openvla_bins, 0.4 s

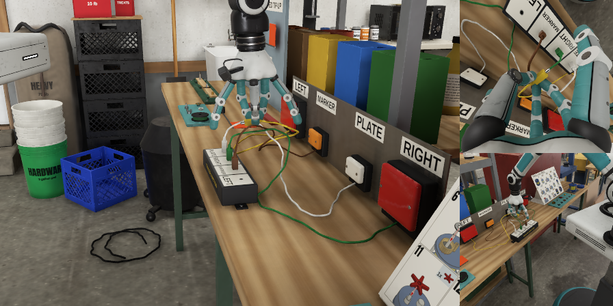R 55 -77 1014, 7 93 36, 1 -36 93, 10, tips 0 -13 147, 90 -29 145, 8 10 147, -7 10 146, -89 -29 145. Base. Camera 413, 0 -94 -34

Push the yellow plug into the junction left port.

151 167 74 130 144 129 0 128 128 128 127 128 128 128 128 128 129 128 128 128 128 128 128 128 128
